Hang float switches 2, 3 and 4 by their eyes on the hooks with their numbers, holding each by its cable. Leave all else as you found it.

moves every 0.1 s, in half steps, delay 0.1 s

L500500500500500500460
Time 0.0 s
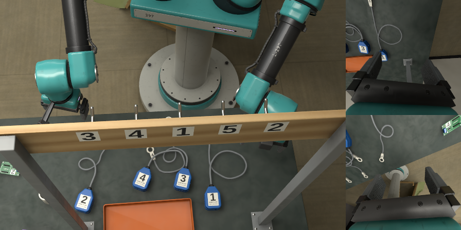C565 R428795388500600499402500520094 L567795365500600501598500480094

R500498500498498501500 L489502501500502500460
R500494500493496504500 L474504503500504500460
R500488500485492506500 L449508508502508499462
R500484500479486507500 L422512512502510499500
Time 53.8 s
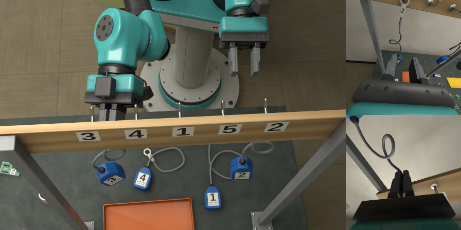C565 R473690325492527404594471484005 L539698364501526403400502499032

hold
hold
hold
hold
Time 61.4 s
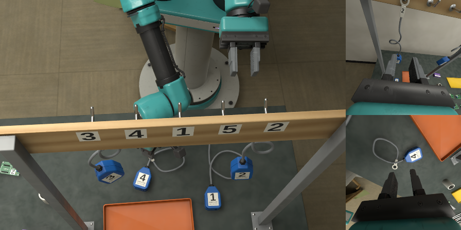C565 R490815364498599489442490419032 L539698364501526403400502499032

R504578503513534495500
R504568503511528496500
R502554503510518497500
R501538502506508499500
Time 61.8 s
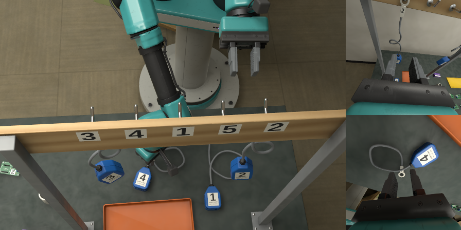C565 R490829364500600498427498432032 L539698364501526403400502499032

R500520500
hold
R500498500500500500500
hold
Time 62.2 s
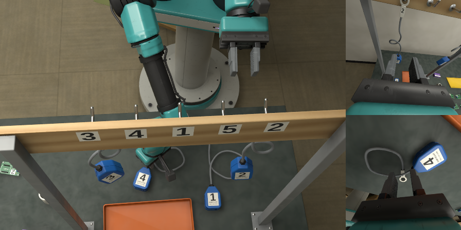C565 R490832365500600500425500433032 L539698364501526403400502499032

R502500499499500498485
R504502495492500493500
R508504489484500488500
R509508488481500483500
R509512488481500483500
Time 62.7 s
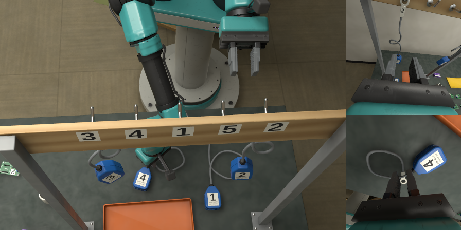C565 R491833363507599492425500433017 L539698364501526403400502499032

R509516488481500483500
R510520490483500486500
R503526494491500491500
R502528499
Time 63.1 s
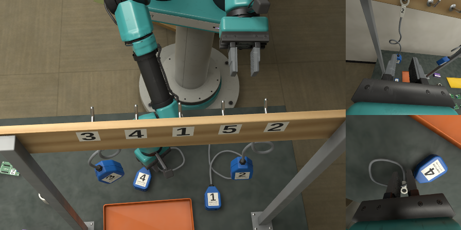C565 R493837361517596480425500433017 L539698364501526403400502499032

R500524500
R502520499
R500514500
R500510500
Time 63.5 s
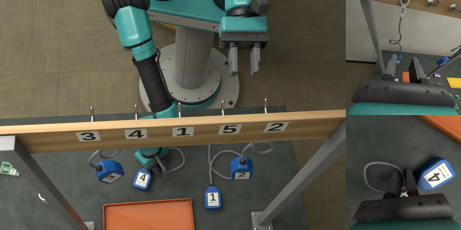C565 R494842360518596480425500433017 L539698364501526403400502499032

R500506500
R500504500
hold
hold
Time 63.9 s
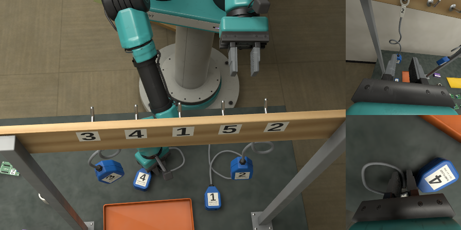C565 R494843360518596480425500433017 L539698364501526403400502499032

R500502500500500500483
hold
hold
hold
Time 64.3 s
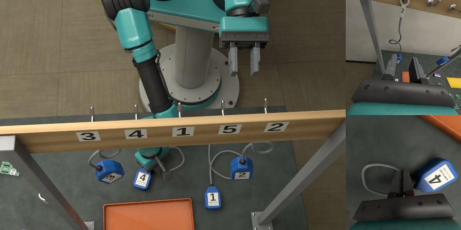C565 R493843360518596479425500433005 L539698364501526403400502499032

R502502499499500498500
R506500494498500497500
R512498489494500494500
R517490481486500487500
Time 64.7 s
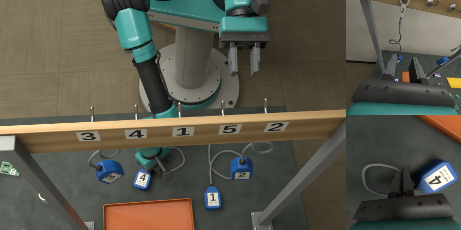C565 R495842359520595478425500433005 L539698364501526403400502499032

R517480481478500480500
R512474484474500478500
R508474489473500476500
R505478493477500479500
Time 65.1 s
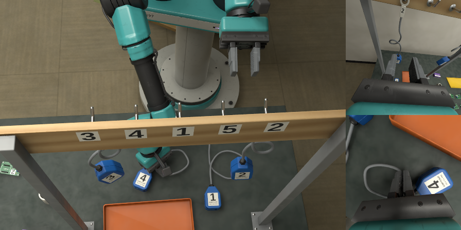C565 R498837356536584459425500434005 L539698364501526403400502499032

R504482495480500481500
R503484498482500485500
R502486499485500486500
R503486496485498486500
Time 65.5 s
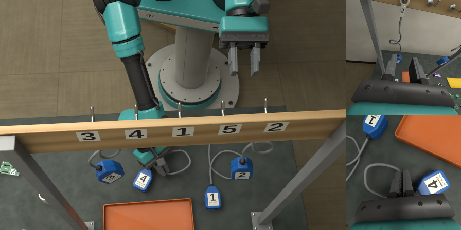C565 R498834355545573449425500434005 L539698364501526403400502499032

R503486496485498486500
R503484498484500484500
R503482498481500483500
R501476497479498480500
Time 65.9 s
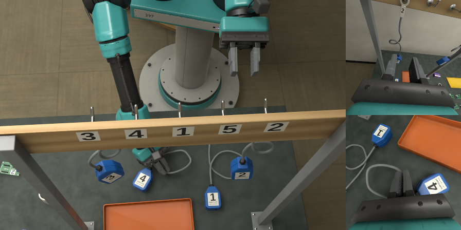C565 R499830355552561440425500434005 L539698364501526403400502499032

R501470497478498478500
R503464498476498477500
R503462498472498474500
R501464497469500474500
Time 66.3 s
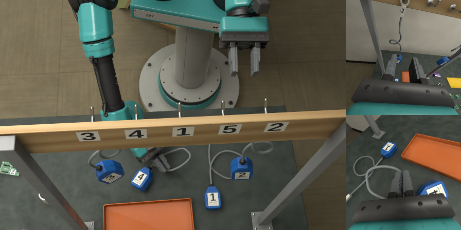C565 R500824354560542432425500434005 L539698364501526403400502499032

R499464498470500475500
R502458499473498476500
R502454499478498480500
R501452502485500486500
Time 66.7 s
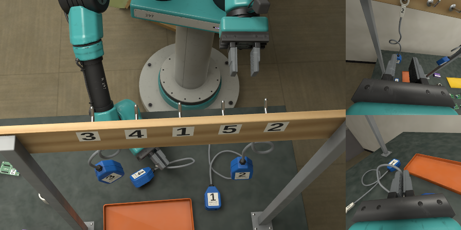C565 R500815354565518426425500434005 L539698364501526403400502499032

R501448502490500490500
R500450500
R500460500498498497500
R500472500
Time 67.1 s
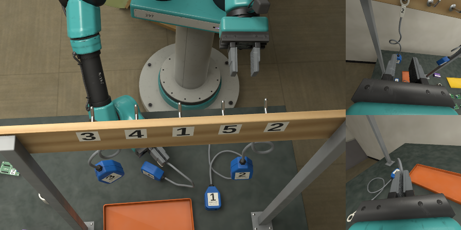C565 R499804354566511426425500433005 L539698364501526403400502499032

R500484500497500499500
R502492499
hold
hold
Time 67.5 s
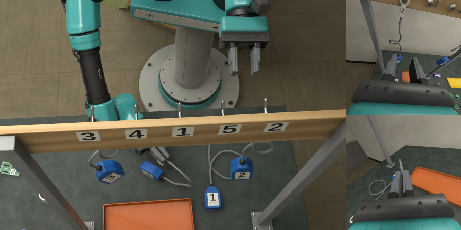C565 R500802354566510426425500434005 L539698364501526403400502499032

hold
R499490503498498501500
R501478506497496504500
R503462510494492510500
R503452510489488518500
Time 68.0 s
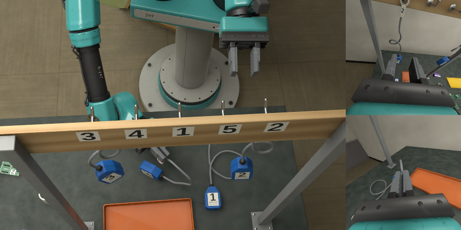C565 R500798355568511428428495431005 L539698364501526403400502499032

R504448511488484523500
R504446511485482527500
R504446511485482527500
R503444510483482528500
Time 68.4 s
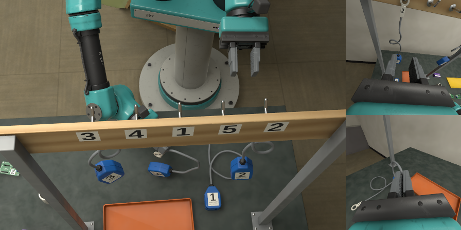C565 R501786358574517435440475424005 L539698364501526403400502499032

R503444510483484528500
R503444510484484529500
R502446508484486529500
R501446506484486529500
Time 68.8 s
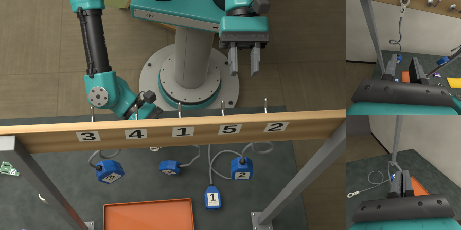C565 R501773360577527442459452423005 L539698364501526403400502499032

R501444506484488529500
R501442506483488530500
R500444504483488530500
R501444502482490529500
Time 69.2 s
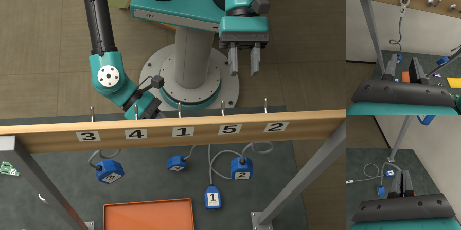C565 R501761361575537445479435427005 L539698364501526403400502499032

R500444500482492529500
R500444500483492530500
R497442499481492531500
R497442499480494530500
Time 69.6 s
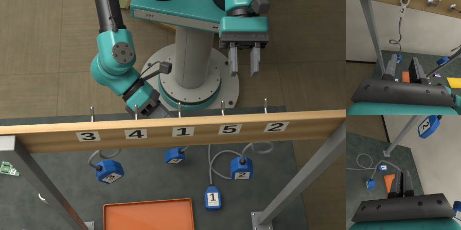C565 R501748361569545444499422437005 L539698364501526403400502499032

R497442499480494530500
R496440497480494530500
R498442497482496529500
R496440497480496530500
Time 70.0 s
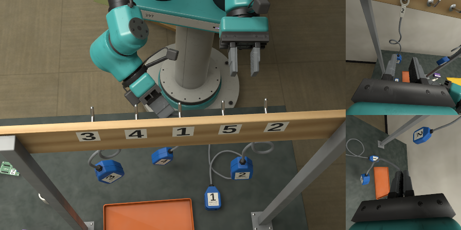C565 R500737361562550440517416448005 L539698364501526403400502499032

R495438496478496531500
R494438494477498529500
R495436496479498528500
R495436496479498528500
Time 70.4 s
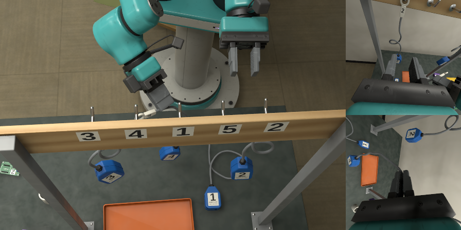C565 R499723360552553433537415463005 L539698364501526403400502499032

R494436494477498529500
R493434492475500530500
R492434491477500529500
R494434490476500527500
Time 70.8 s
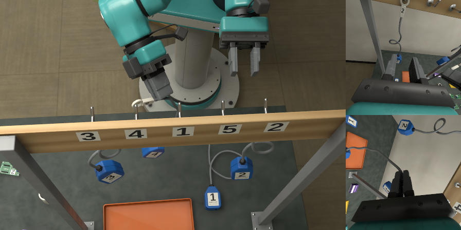C565 R497707358540550424558421479005 L539698364501526403400502499032

R495434487476500527500
R496436484476502527500
R496438481477502524500
R497440479476502523500
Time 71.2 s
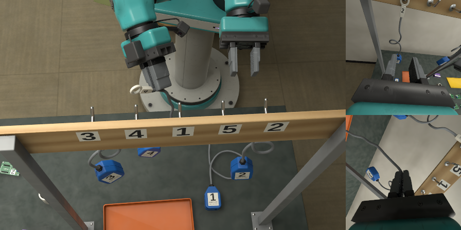C565 R496693354531543415572431491005 L539698364501526403400502499032

R497452479480502521500
R499458482483502519500
R498466485487502514500
R499472487490502510500
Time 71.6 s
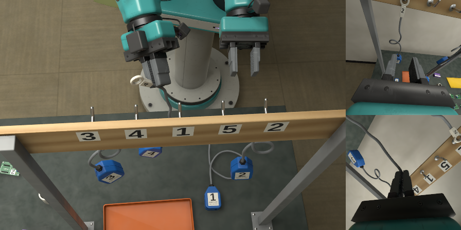C565 R496685351524536410580440497005 L539698364501526403400502499032

R500482488492500507500
R501490493495500503500
hold
hold
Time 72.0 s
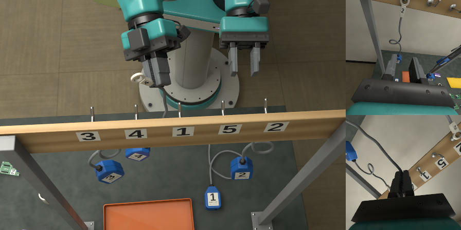C565 R496683349523534409581442499005 L539698364501526403400502499032

hold
hold
hold
hold
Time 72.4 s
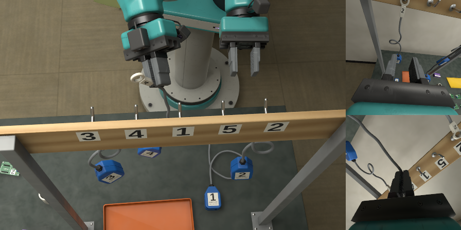C565 R496683349523534409581442499005 L539698364501526403400502499032

hold
hold
hold
hold
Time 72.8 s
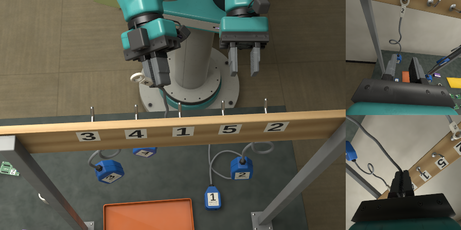C565 R496683349523534409581442499005 L539698364501526403400502499032

hold
hold
hold
hold
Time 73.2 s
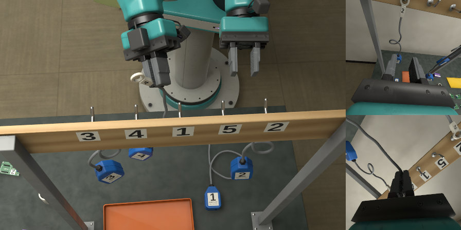C565 R496683349523534409581442499005 L539698364501526403400502499032

hold
hold
hold
hold
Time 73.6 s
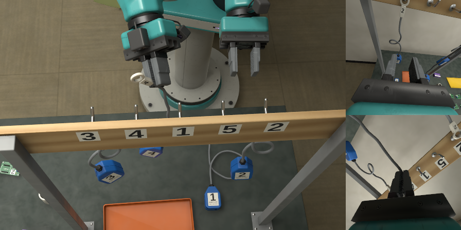C565 R496683349523534409581442499005 L539698364501526403400502499032

hold
hold
hold
hold
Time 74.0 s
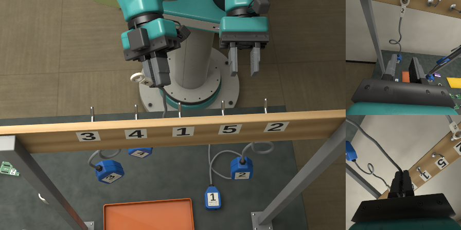C565 R496683349523534409581442499005 L539698364501526403400502499032

hold
hold
hold
hold
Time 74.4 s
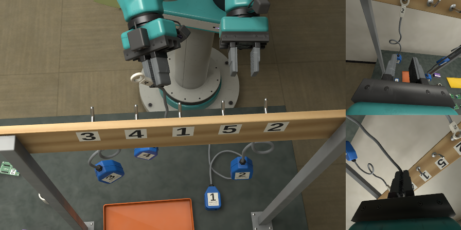C565 R496683349523534409581442499005 L539698364501526403400502499032

hold
hold
hold
hold
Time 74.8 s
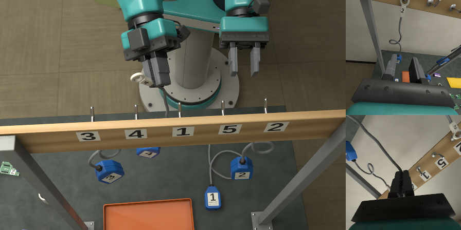C565 R496683349523534409581442499005 L539698364501526403400502499032

hold
hold
hold
hold
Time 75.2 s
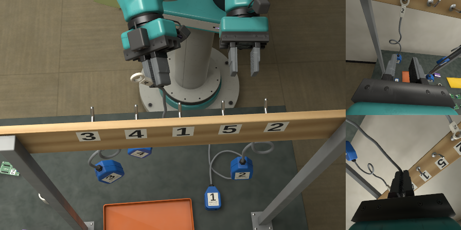C565 R496683349523534409581442499005 L539698364501526403400502499032

hold
hold
hold
hold
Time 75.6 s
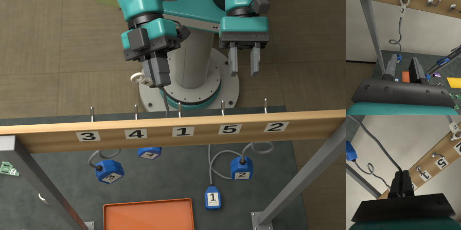C565 R496683349523534409581442499005 L539698364501526403400502499032

hold
R498500497
R497500490
R495500480
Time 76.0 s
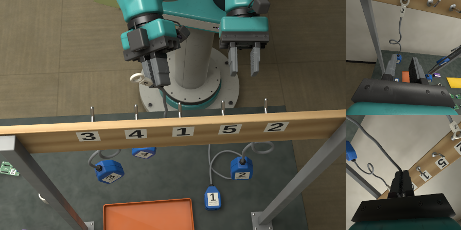C565 R496683348523534409581442499005 L539698364501526403400502499032

R494500473
R495502471
R497502474498500501500
R500504479
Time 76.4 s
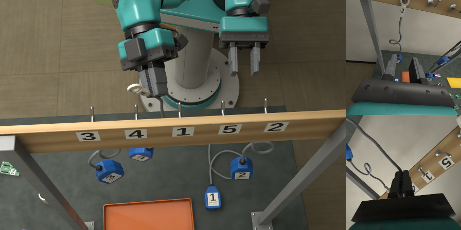C565 R495683343523534409582442499005 L539698364501526403400502499032

R499500487
R501502486
R503504480
R502504476
